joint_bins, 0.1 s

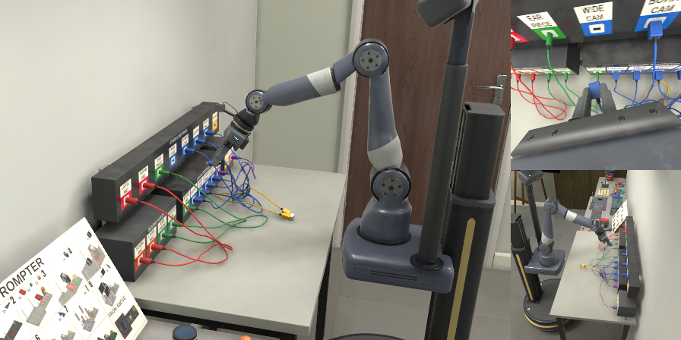R joints -4 19 91 12 36 -20, 577 63 201, 54 16 -82, 28 -96 0, 19. Torso joints 422. Base. Camera 92 1609 758, 21 -92 -34, -97 -24 3

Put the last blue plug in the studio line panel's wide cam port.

124 136 117 111 130 156 1 128 128 128 128
